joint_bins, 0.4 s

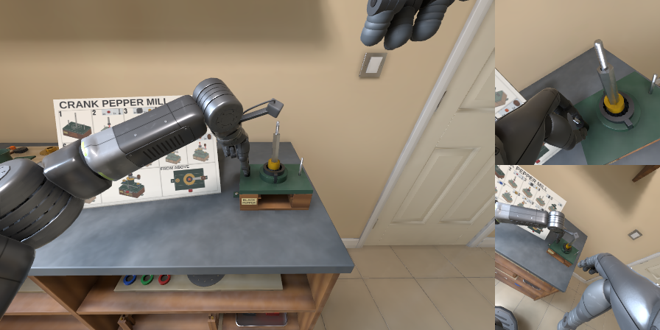R joints 170 27 -76 88 -61 116 -108, 303 -89 386, -3 0 -100, 100 0 -3, 96, tips 15 -12 123, 21 106 124, 4 106 125, -13 107 122, -28 104 102. L joints 115 17 -77 78 68 -83 65, 644 3 101, -1 -18 -98, -100 -1 1, 5, tips 15 -32 124, 16 -59 126, 7 -45 63, -11 -43 55, -22 -42 50. Torso joints 133. Base. Head 0 17. Camera 216 -1 367, 86 0 -52, 0 -100 0

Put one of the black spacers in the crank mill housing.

128 128 128 128 128 128 128 255 128 128 128 128 128 128 128 128 128 128 128 128 128 128 128 128 128 128 128 128 128 128 16 127 139 131 127 117 131 128 128 128 128 128 128 128 128 128 128 128 128 128 128 128
